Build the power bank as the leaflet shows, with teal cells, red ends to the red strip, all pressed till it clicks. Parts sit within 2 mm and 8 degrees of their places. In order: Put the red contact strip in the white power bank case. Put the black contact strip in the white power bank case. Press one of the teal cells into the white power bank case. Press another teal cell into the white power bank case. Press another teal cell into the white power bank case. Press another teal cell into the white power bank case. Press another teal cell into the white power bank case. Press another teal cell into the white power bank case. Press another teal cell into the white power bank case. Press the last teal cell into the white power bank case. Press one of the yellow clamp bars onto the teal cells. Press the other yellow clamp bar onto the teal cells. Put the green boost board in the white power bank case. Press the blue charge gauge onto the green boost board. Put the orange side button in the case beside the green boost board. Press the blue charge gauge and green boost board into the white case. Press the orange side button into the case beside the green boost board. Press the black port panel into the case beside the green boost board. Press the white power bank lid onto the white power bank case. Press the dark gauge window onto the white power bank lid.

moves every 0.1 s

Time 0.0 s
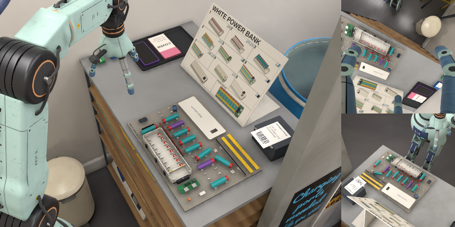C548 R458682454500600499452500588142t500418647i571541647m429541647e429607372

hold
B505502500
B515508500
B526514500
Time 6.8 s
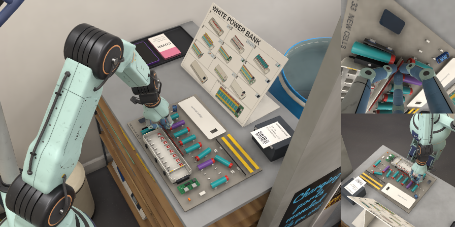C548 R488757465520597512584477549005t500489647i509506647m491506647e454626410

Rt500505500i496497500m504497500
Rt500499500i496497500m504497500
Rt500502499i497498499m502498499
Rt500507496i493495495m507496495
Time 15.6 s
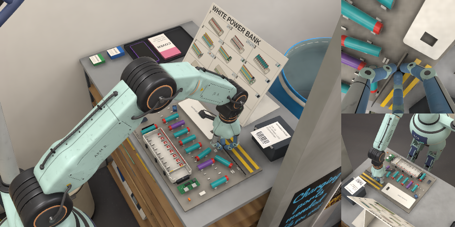C548 R541757443500600499586500551007t500488647i510506647m491505647e484644402

Rt500505500i495497500m505497500
Rt500500499i495497500m500499500
Rt500503498i497498498m502498498
Rt500507497i493496495m507495495
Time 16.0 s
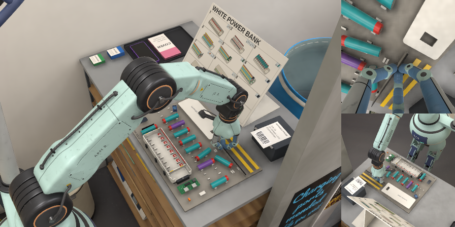C548 R541757443500600499586500551003t500489647i508505648m493505647e484644402

Rt500508497i492495494m509494495
hold
Rm506495496
R500498500
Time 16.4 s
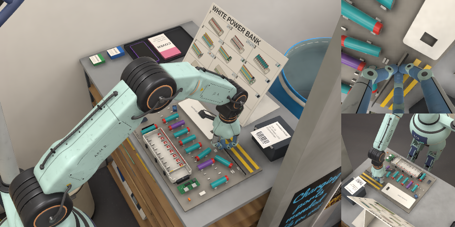C548 R541757443500600499586500551001t500491647i508505647m495504646e484644402

R500494500
R500484500
R498475500500500501500
R488470500
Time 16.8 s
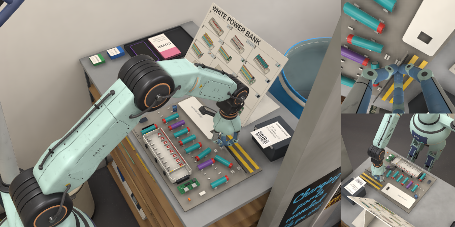C548 R541751443500600500586501551000t500491647i507504646m495504646e482641400

R477472501501500502500t500507496i492495495m507494495
R464483502501500503500
R455494502501500504500t500508496i491494495m508494495
R451500502501500504500i490494494
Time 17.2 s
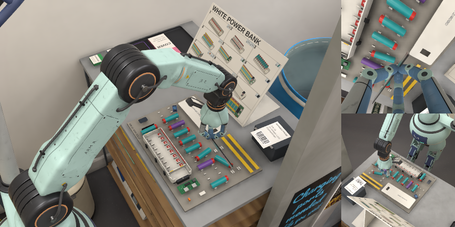C548 R527743443496600501586503551000t500491647i507504646m495504646e473631398

R451501502501500504500t500509496m509493494
R452500502501500504500i489494493m510493493
R451500502502500504500
R451500502502499504500
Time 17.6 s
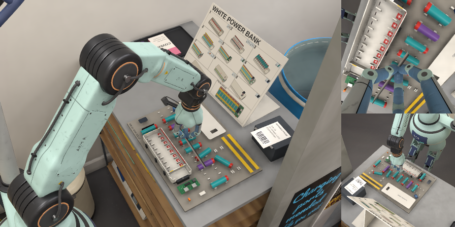C548 R505743444492600503586506551000t500491647i506504646m495504646e464623396

R451500502501500504500t500509495
R453500502501500504500
R455500502502500504500
R465500502501500503500
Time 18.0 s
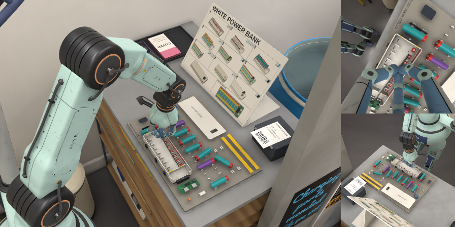C548 R484743445487599505585509551000t500491647i506504646m495504646e456618394

R476500501501500503500
R488500501
R496500500
hold
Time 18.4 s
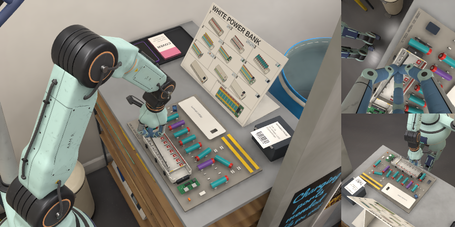C548 R478743445485599506585510552000t500491647i506504646m495504646e453616394

hold
R501505500498499499500
R501510499497499498500
R499508499498501498500
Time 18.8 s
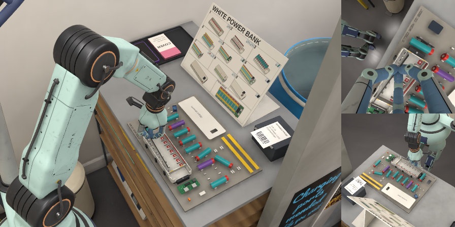C548 R478745445486599504585510552000t500491647i506504646m495504646e454617395

R498503499500503499500
R498501499500503500500
R499502499500502500500
R500505500
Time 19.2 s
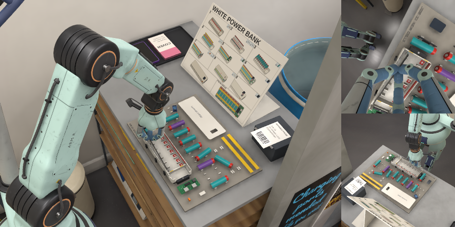C548 R477746444487599504587510549000t500491647i506504646m495504646e454617395

R500508500500501500500
R500509500500500500500
R500508499
R500504499500499500500
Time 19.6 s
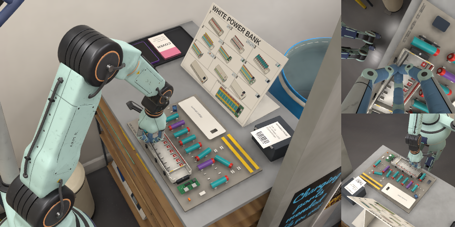C548 R477750444487599504587510549000t500491647i506504646m495504646e455619397

R501501498
R501500498500499500500
R501500498500498500500
R500502499499499499500
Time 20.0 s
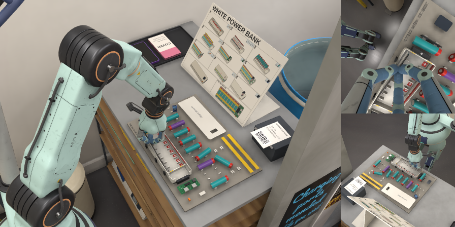C548 R478750443487599504586510551000t500491647i507504646m495504646e456619397

R500503500498500498500
R500504500497500498500
R500504500497500499500
R499503499498499499500
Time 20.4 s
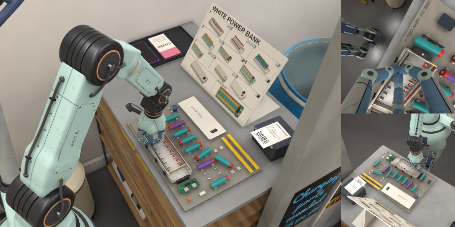C548 R477751444489599500586510550000t500491647i507504646m495504646e456620399

R499501499499498499500
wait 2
Rt500507496i492495495m507495495
Rt500502499i497498499m503498499
Rt500499500i501501500m499501500
Rt500497500i503502500m497502500
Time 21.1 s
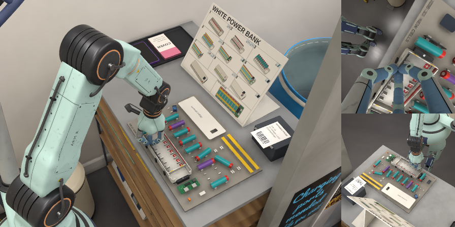C548 R477752443490599499585509552002t500490647i508505647m494505646e455620399

Rt500495499i504502499m496502499
Rt500495500i504502500m494502500
R500500500t500497500
hold
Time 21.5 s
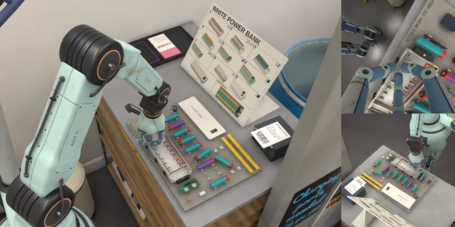C548 R477752443490599499585509552012t500485647i512507646m489507646e456620399

R500499500i501500500
R500497500i501500500
R500494500
R500492500m499500500
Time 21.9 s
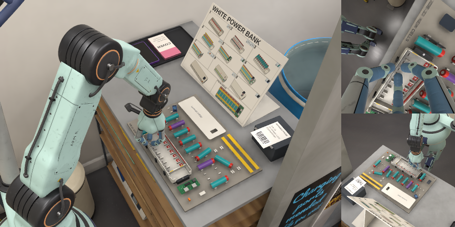C548 R477750443490599499585509552013t500485646i513507647m488507646e455619398

R500492500
R500495500
hold
hold
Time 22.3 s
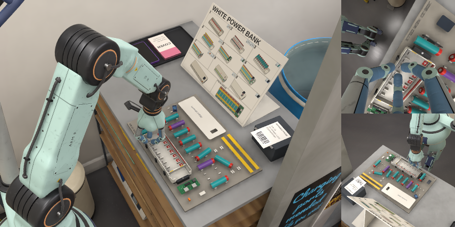C548 R477748443490599499585509552014t500485646i513507647m487507646e454618397

R504498503501492500500t500494500i506503500m495503500
R510496506502484499500t500489500i510506500m490506500
R515498509502476499500
R519500512502469498500
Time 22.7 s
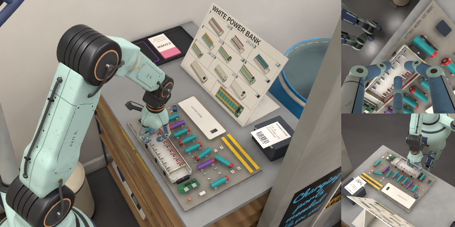C548 R481747446491600499572507569032t500475646i520512646m479512646e455619398

R521500513503466497500
R521500513503465497500
R521500513502465498500
R522500514502465498500
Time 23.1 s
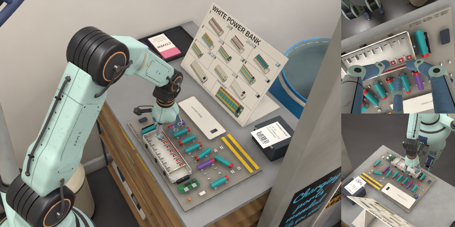C548 R490747452494600499527502596037t500474646i523513647m477513646e459623401

R522500514502465497500
R521500513502465497500
R520500513501466497500
R520502512501467497500
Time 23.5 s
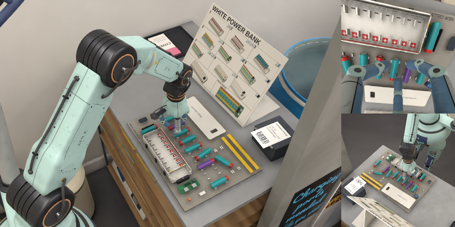C548 R500747458498600500475500597037t500474646i523513647m477513646e462627405

R515508509500475498500
R510512506500484498500
R504509503501492499500
R501503501
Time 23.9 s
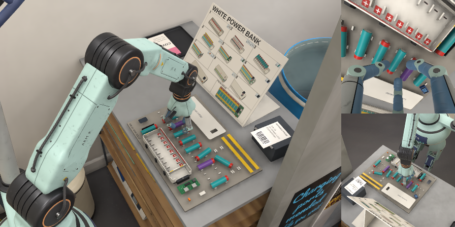C548 R504751461500600500449500586037t500474646i523513647m477513646e465631408

hold
hold
R499507500
R499514500499500500500
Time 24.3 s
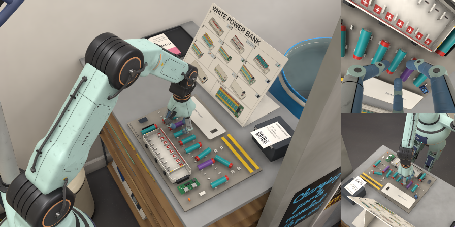C548 R504752461500600500450500586037t500474646i523513647m477513646e465632408

R499516500
R500513500
R500508500
hold
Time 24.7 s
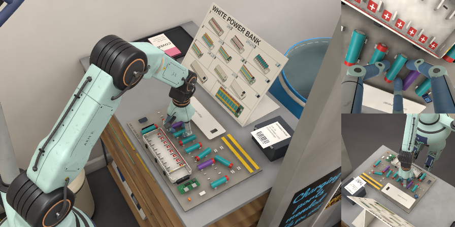C548 R504758461500600499450500586037t500474646i523513647m477513646e467635410

R500500500
hold
Rt500506500i495497500m505497500
Rt500512500i490494500m510494500
Rt500512500i490494500m510494500
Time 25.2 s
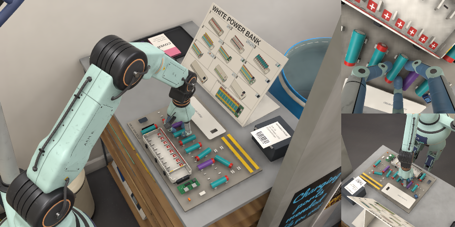C548 R504758461500600499450500586026t500480648i518511647m482511647e467635410

Rt500501499i498498499m502499499
Rt500504496i495496495m505496495
Rt500509494i491493493m509494493
Rt500510495i491493494m509493494
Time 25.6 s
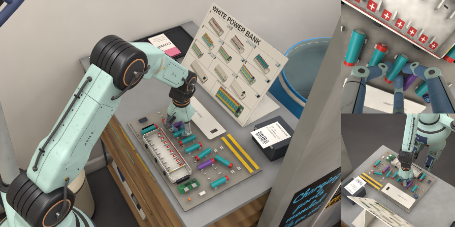C548 R504758461500600499450500586017t500480646i511509644m488509643e467635410

R500499500t500511496i492493496m508494496
R500495500
R500484500i495494497
R497474499501500500500
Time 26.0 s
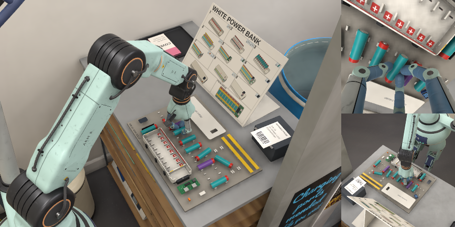C548 R504753461500600500450500586014t500480646i509509643m491509642e466633409

R489475496506500503500
R481482494512500507500
R476491492514500509500
R475498492515500509500
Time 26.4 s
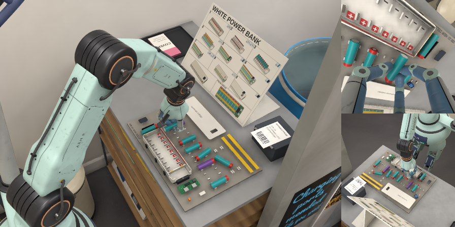C548 R495747458490598517451481585014t500480646i509509643m491509643e462625401

R475501492515500509500
R475501492515500509500
R475501492515500509500
R477502492514500508500
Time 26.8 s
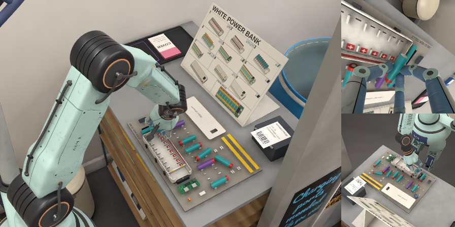C548 R484747455478590537455457578014t500480646i509509643m491509643e461621395

R483506494511500506500
R489510497508500504500
R495509498
hold
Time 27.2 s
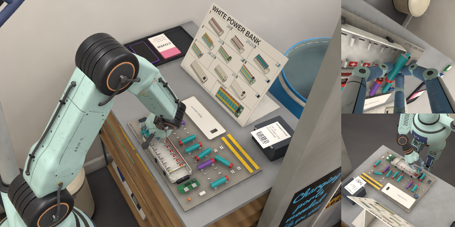C548 R480750454474585546457447573014t500480646i509509643m491509643e464622394

R499500500
hold
hold
hold
R500506500500499501500
